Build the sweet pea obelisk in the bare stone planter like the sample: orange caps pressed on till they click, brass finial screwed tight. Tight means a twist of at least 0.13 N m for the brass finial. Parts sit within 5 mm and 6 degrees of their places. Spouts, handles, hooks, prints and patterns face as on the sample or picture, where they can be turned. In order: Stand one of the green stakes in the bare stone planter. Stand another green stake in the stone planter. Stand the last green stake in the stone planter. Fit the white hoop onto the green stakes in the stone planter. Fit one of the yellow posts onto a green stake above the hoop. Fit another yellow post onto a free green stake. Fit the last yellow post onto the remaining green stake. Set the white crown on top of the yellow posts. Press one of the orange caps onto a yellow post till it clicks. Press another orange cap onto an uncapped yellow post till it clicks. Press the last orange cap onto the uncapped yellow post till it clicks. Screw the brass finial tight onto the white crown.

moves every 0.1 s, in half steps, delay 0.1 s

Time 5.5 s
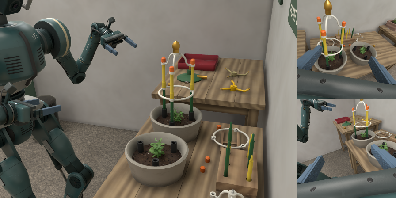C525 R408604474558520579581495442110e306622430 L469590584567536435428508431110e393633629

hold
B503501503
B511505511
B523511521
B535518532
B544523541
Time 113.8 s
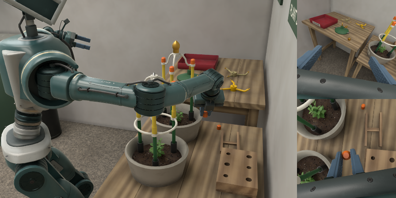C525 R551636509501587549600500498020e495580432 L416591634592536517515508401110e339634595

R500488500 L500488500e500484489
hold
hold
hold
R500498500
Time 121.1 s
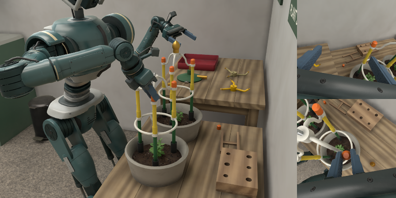C525 R499601472543586528556498417020e408564426 L545589608566535433427508432110e468632649

hold
hold
R497524499 L514522486508504503500
R497508497499500509510 L526544473516510507496
R499504498500500506509 L536566460521516509500
R498502501500500504510 L541578456526520511494
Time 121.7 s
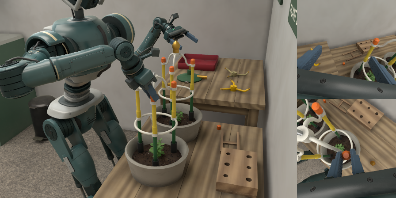C525 R498602471541587528556500417025e408564426 L548595604561542433423510436106e470630651

R493486494 L545586455528520513500
R487476483500500500506 L547590454528520513497
R481480469 L545592455528520513500
R478490455500500500504e463494499 L545590457528522513497
R481508445e461502498 L545590457528522511500
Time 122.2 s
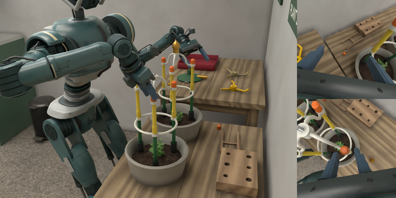C525 R495598467540587528556501417040e403563426 L560619592542565437411514456097e482621656

R489524438 L546590459528520511500e574466491
R495540436 L545590461528520513500e578472479
R497548441 L546592463530520512495e580480463
R500542455 L546590463530522512500e575494445
R501530470 L546590463528522511497e571506428
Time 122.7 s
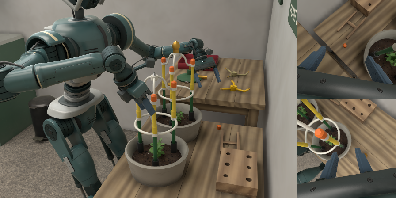C525 R493606451540587528556501417040e397567426 L572643581522584450403512478092e502615649

R500516483 L544592464528520513500e564512415
L541592463528520513500e558512407
L538588464528520511500e554508402
L533584468525520510496
L525568475521516509500
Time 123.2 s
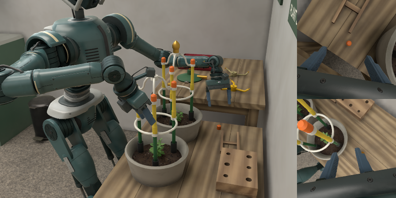C525 R493609448540587528556501417040e397568426 L583667572504596471400504500085e518617625

L517548483515510505500
L509524490507506502500
L503508497
hold
R500502500 L500500500
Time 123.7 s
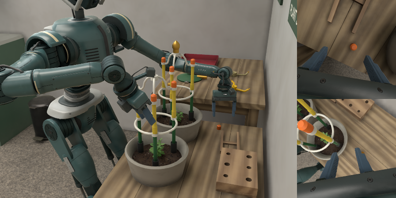C525 R493609448540587528556501417040e397568426 L586676569498598479400500507085e521616617

hold
hold
L499522492500498500493
L497544486500498500489
L496554484
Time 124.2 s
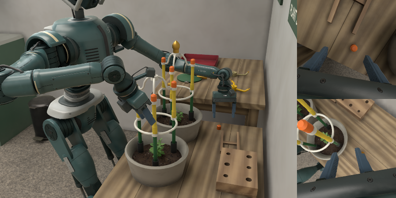C525 R493609448540587528556501417040e397568426 L586680568499598479400500506075e521618614

L499550487500500500497
L500546489
L499540492
L498524494
hold
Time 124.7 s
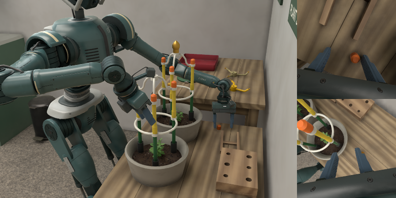C525 R493609448540587528556501417040e397568426 L585691565498598479400500506072e521619609

L500500500
L500500500502500499460
L500500500502500499460
L500500500500500500460
L500500500498500501460
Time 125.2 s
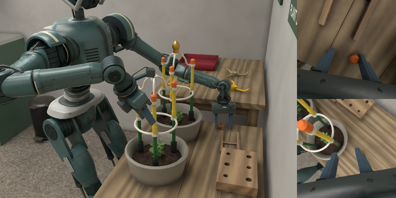C525 R493609448540587528556501417040e397568426 L585691565499598480400500506047e521619608

L500500500500500500460
L500500500500500500462
hold
hold
hold
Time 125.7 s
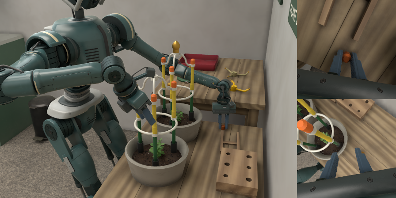C525 R493609448540587528556501417040e397568426 L585691565499598479400500506019e521619608

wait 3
L500474500
L499446498
L499418496500498500500e502492527
L497404493500496500500
L495396487500492500500
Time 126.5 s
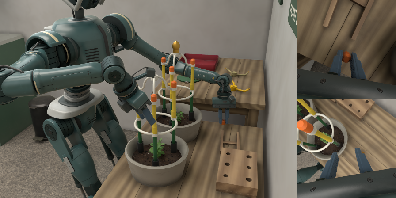C525 R493609448540587528556501417040e397568426 L585678564499598479400500505019e521617614

L491392482501490502500
L488392479499490503500
L487394477498488501500
L483396472500484500500e513482491
L480398469500482500500e515482483
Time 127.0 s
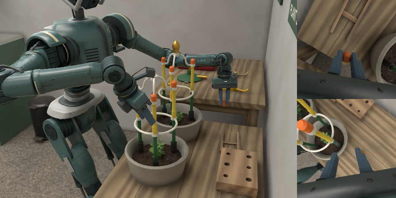C525 R493609448540587528556501417040e397568426 L582650559501598479400500495019e524611616

R500500500 L477400468501480502500e520472486
L476398466501478502500e525454497
L473400468500478500500e529440502
L468402467498478501500e527434504
L466402468498476501500e526430501
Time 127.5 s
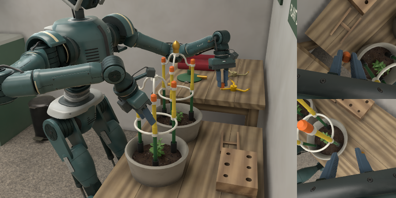C525 R493609448540587528556501417040e397568426 L576623551506598480403501476019e531599615

L464402469499474503500e525424497
L461404470499472503500e521422494
L455406472500472500500e517422494
L452406476500472500500e512420493
L448406477498472501500e509416490
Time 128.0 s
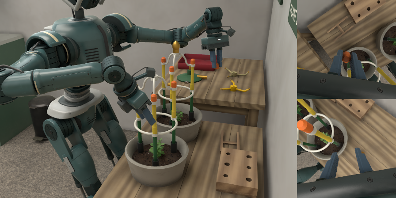C525 R493609448540587528556501417040e397568426 L565597543510598482412501453019e536578614

L443410479498472501500e503416490
L437414481501472502500e497412493
L429420482501472502500e492408490
L423424485498472501500e486412492
L414434484498474501500e481412495
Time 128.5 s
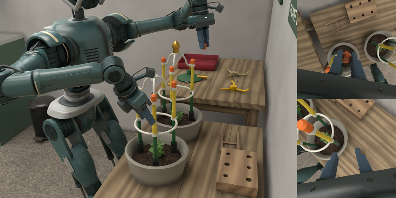C525 R493609448540587528556501417040e397568426 L550576539514598485425501434019e536560612

L407448482499474503500e474410493
L403466477501474502500e470414488
L399484472500476500500e466418483
L399504466500476500500e468432474
L401518461499478503500e477454457
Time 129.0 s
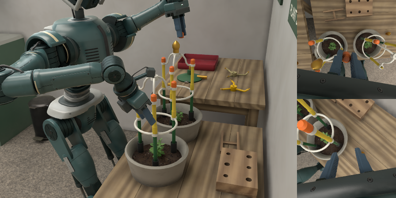C525 R493609448540587528556501417040e397568426 L523564532518598489445501417019e527533608

L408532456499480503500e485472444
L413542452501480502500
L418550448500482500500
L422554447498486501500
L425558445498488501500
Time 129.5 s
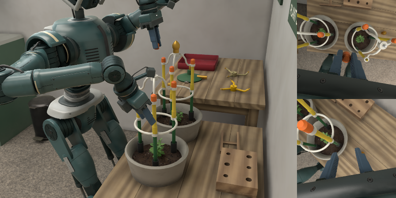C525 R493609448540587528556501417040e397568426 L501573521519598492460501409019e523527593

L429560444501490502500
L435560443501492502500
L441558448498494501500
L454548458
L469534469
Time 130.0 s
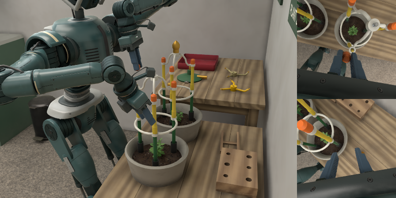C525 R493609448540587528556501417040e397568426 L482590506520598494468500405019e515529568

L485516484
hold
L500500500500500500500
hold
hold
L511504500
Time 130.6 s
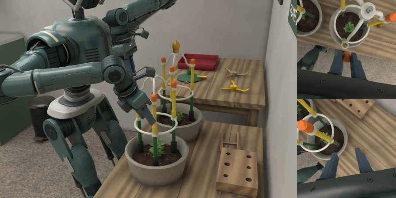C525 R493609448540587528556501417040e397568426 L479594503520598493468500405019e514529565

L520510501
L523518500503500501500
L519522499
L511522500
L503522501
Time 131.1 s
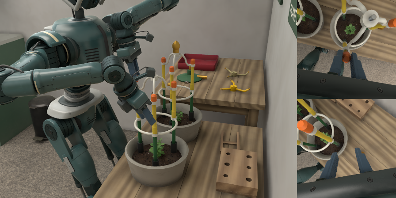C525 R493609448540587528556501417040e397568426 L483598503519598495468501405019e517532566

L500520500
L500518500
L500520500
L500524500
L500526500
